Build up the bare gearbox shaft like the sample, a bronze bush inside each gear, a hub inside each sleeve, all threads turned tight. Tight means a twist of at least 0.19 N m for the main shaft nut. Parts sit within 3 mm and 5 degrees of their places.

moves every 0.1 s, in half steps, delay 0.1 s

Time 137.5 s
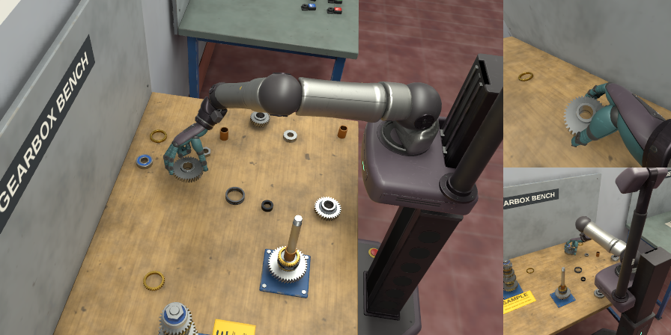C550 R472786490508585448401500484085t514496625i523595626m506596626r490542556l478542551e529690467

R582416432498492499500
R583418431498492499500
R581418430498492499500e553420438
R581418430498492499500e559422435
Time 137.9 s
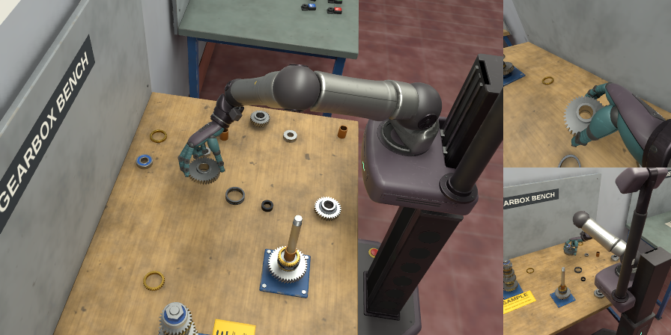C550 R485773478510585448402500480085t514496625i523595626m506596626r490542556l478542551e536675456

R580418431500490500500t504532501r500501500
R580418431500490500500
R580416431498490499500
R580416431499490497500
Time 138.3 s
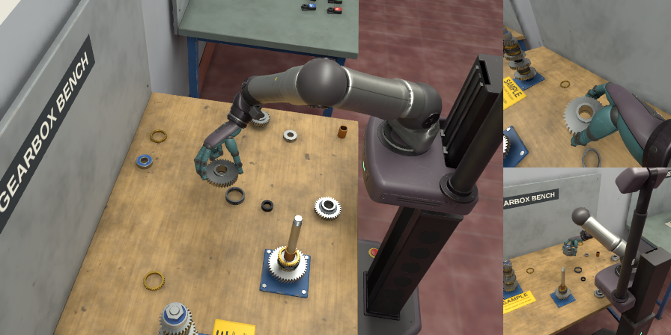C550 R498761467512585449403499475084t515496625i523595626m505596626r490543556l478542551e546662446

R577416429499490497500
R575416428500490500500e606420465
R573414427500488500500e616422473
R571412428500486500500
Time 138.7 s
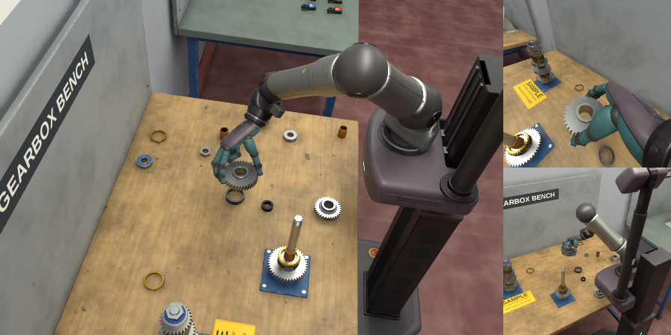C550 R510748455516585450405500470084t516496625i523595626m505596626r490543556l478542551e561648439

R567410426498484499500
R564412424498482499500
R563416421498478499500
R568430417500476500500e617448525
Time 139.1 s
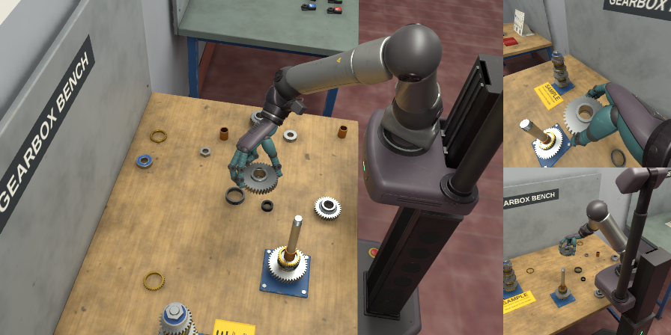C550 R521734442520585451407500462084t516496625i523595626m505596626r490543556l478542551e582635437

R574448414500472500500e604458524
R580474415500472500500e584472519
R582496421498474499500t501531501i499481500e563480516
R574516434498478499500e538494506
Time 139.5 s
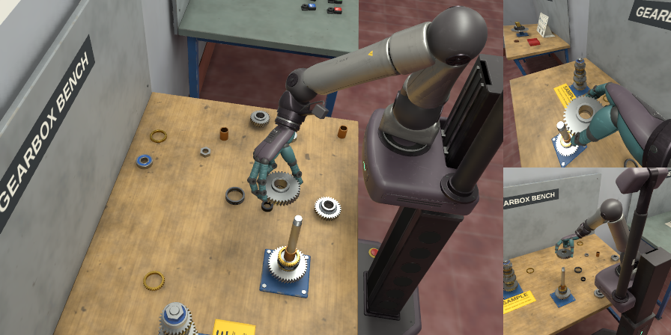C550 R532727428527585455414500449084t516496625i523595626m505596626r490543556l478542551e600627441

R561528452500482500500e517502494
R541530471500486500500e500510484
R525526485e491514481
R512516495e489512487
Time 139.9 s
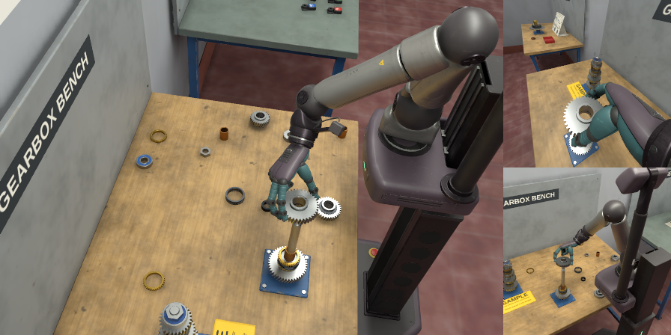C550 R542732420532585458420500440084t514495625i523594626m505595626r490543556l478542551e604627441

Re492506493
hold
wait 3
R502498501502500504500
R502500501504500505500
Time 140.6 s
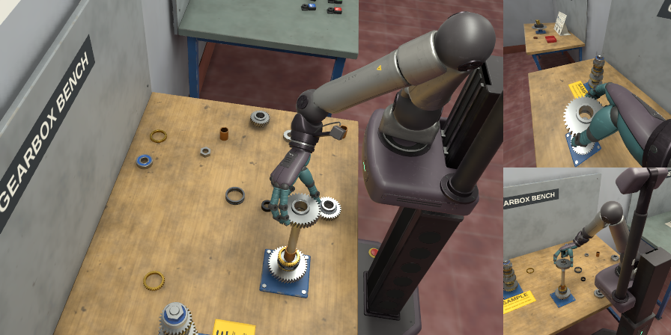C550 R543734419532585458420500440084t514495625i523594626m505595626r490543556l478542551e603628438

R504504500506500506500
R503508502506500506500t504532502i499483501m501483498
R503516502
R501524503
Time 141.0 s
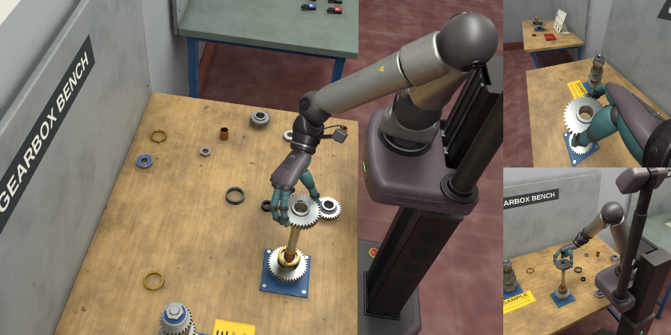C550 R543735419530587460420500440084t515495625i523594626m506595626r490543556l478542551e604628438

R501536503
R501546503
R502560504
R502574504e437562437
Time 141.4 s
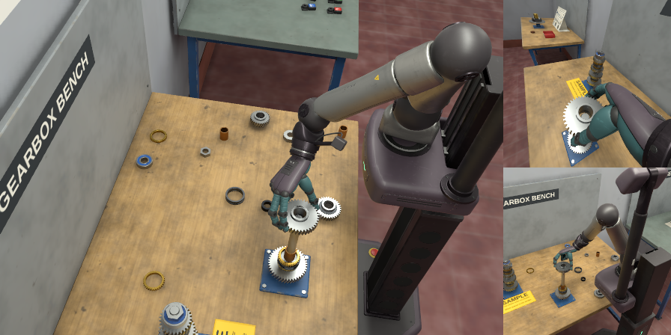C550 R543741419529587461420500440084t516495625i523594626m506595626r490543556l478542551e600632433

R502590504
R501602503
R501600503t501531502i499482501
R502590504e436588451
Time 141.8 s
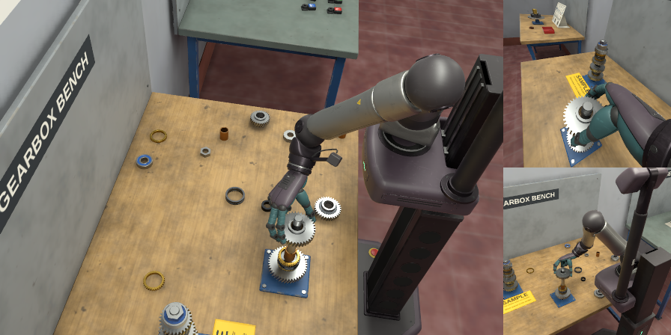C550 R543755419529587461420500440084t516495625i523594626m506595626r490543556l478542551e589643423

R502570504e454570464
R503552502
R503536502
R502530504
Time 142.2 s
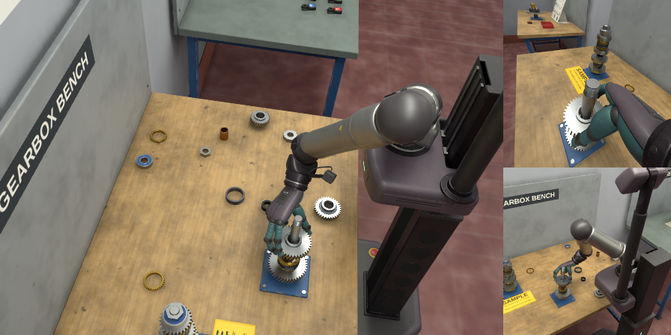C550 R543769419529587461420500440085t514495625i523594626m506595626r490543556l478542551e579656416

R502532504
R501534503
R501534503
R501528503t504532502e487534487
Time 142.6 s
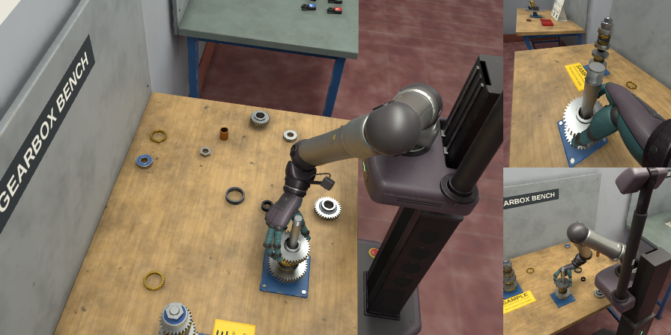C550 R543775419529587461420500440085t514495625i523594626m506595626r490543556l478542551e575661415

R502522504
R502520504
R503512502
hold
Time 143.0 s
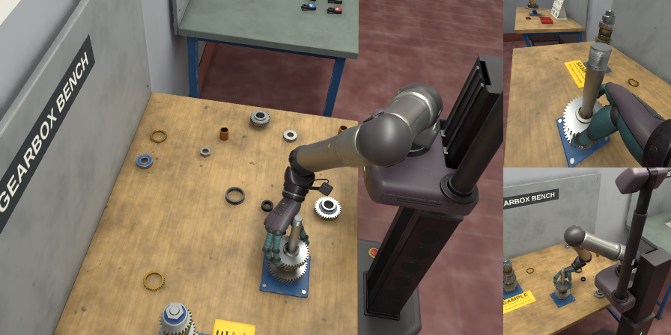C550 R543780419529587461420500440085t515495625i523594626m506595626r490543556l478542551e572667413

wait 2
R502502501t501516503i499491501m500492500
R501500503t499500500i500499500m500499500
R496478511t500498500i500502500m500502500
R487454522t500498499i500504500m500504500
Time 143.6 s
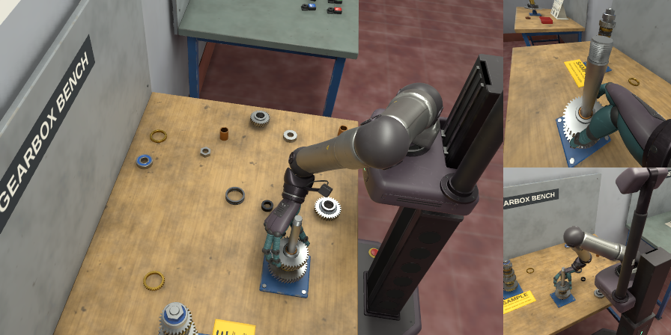C550 R543781419529587461420500440087t516492624i523594626m506595626r490543556l478542551e572668413

R483438529t500497499i500508499m500511500r500499502l500499501
R483440529i500508499r500498504l501498505e513454522
R489460519r500499503l500499504e512470512
R497478510i500503499r500499506l501498504
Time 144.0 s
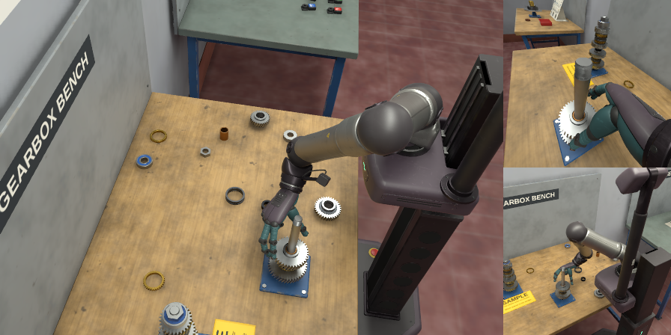C550 R540773423529587461420499440096t516490624i524603625m506605626r490542558l478541552e573661416

Rt500499500l500499504
Rr500499505l501499504
R501498503r500500502
Rr500500502
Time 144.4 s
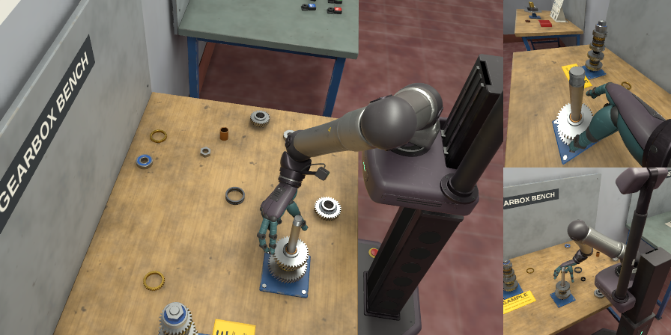C550 R539771424529587461420500440096t516488623i523602625m506607626r490540565l479539558e573659417

Rm500499500l500500501
Ri498504499m499482499
Ri495504499m499455487
Ri493503499m500443462
Ri494500499m501460455
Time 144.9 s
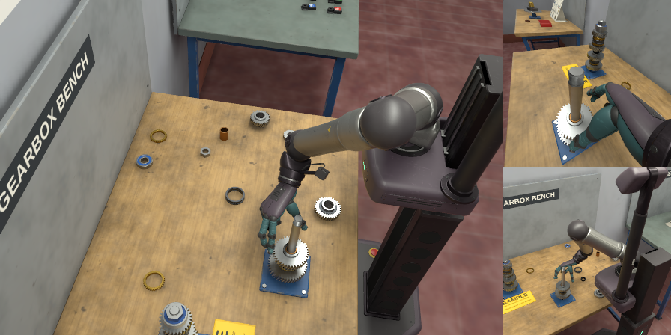C550 R539771424529587461420500440092t515488623i521605624m505585623r490540566l478539559e573659417

Rm501482468
hold
Rm500498493
Rm500500495
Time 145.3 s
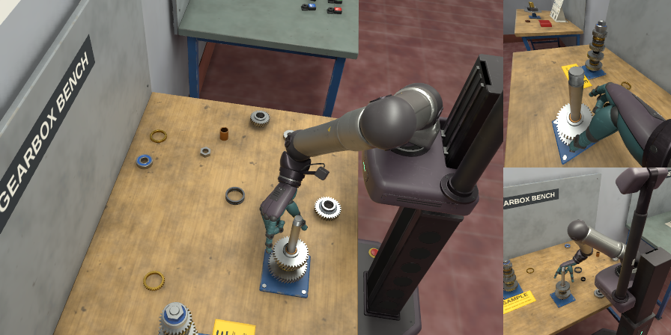C550 R539771424529587461420500440071t515488623i515605623m506544579r490540566l478539560e573659417

hold
hold
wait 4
R500500523500504500500t500503501i500495502
R494502550498510499500t500511501i500488502
